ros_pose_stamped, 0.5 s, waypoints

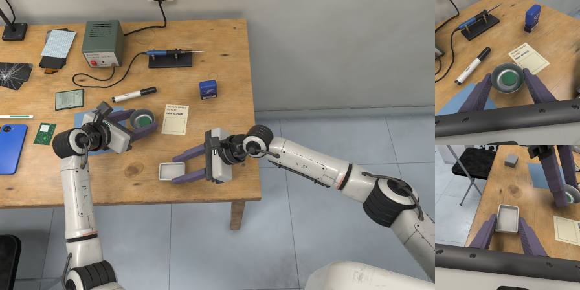R 480 301 22, 0 78 -63, 100 1 0, 50. L 629 404 39, 60 -42 -68, -57 -82 0, 71. Camera 133 192 907, 43 0 -90, -3 -100 -1
right_pose: {position: {x: 0.4801, y: 0.3011, z: 0.0220}, orientation: {x: -0.636, y: -0.640, z: -0.305, w: 0.306}}
right_gripper: {position: 0.0495}
left_pose: {position: {x: 0.6286, y: 0.4039, z: 0.0391}, orientation: {x: 0.875, y: -0.275, z: 0.380, w: 0.120}}
left_gripper: {position: 0.0706}

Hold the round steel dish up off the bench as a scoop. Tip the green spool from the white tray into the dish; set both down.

right_pose: {position: {x: 0.4805, y: 0.3034, z: 0.0188}, orientation: {x: -0.635, y: -0.640, z: -0.306, w: 0.305}}
right_gripper: {position: 0.0795}
left_pose: {position: {x: 0.6287, y: 0.4039, z: 0.0269}, orientation: {x: 0.875, y: -0.275, z: 0.380, w: 0.120}}
left_gripper: {position: 0.0609}
